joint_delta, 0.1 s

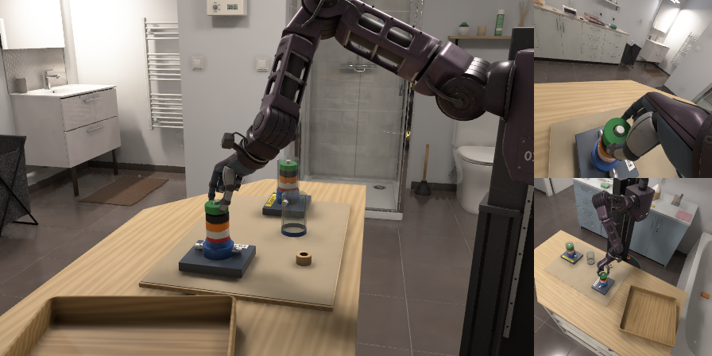R joints -19 123 -28 112 -118 58 -11, 332 -555 964, 32 -17 -93, -46 -89 0, 26, tips 12 11 104, 12 62 105, 6 38 53, -8 36 46, -19 35 43. Torso joints 679. Base. Camera 1010 12 1282, -80 -53 -29, -55 83 0

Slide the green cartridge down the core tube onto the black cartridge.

R496496503501495502504485t501514498i501486498m500500500r500500500l500500500 B500500500
